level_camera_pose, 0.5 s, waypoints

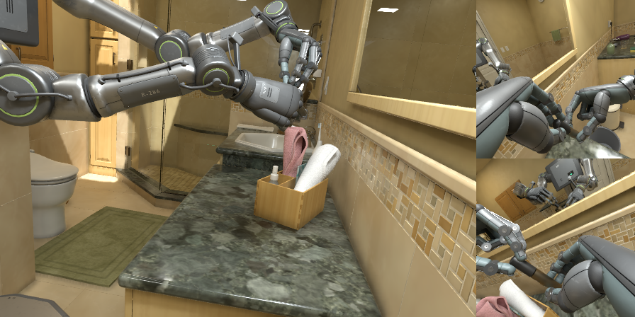R 121 70 806, 28 44 86, 95 1 -31, 12, tips 17 39 148, 28 69 149, 7 70 149, -12 51 66, -26 50 60. L 131 -8 847, -13 92 -37, -65 21 73, 9, tips 18 -41 148, 29 -69 150, 7 -69 148, -12 -49 68, -26 -49 61. Camera 453, 2 23 97, 99 -10 0
R530517452528544586595501469012t500500500i500500500m500500500r500500500l500500500 L533498462487592463435521573009t500500500i500500500m500500500r500500500l500500500

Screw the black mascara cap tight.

R530517451528544586595501469000t504524491i499489496m499490495r500500499l501500500 L533498462487591461471534590000t501491497i498506498m500503498r500498499l500499499
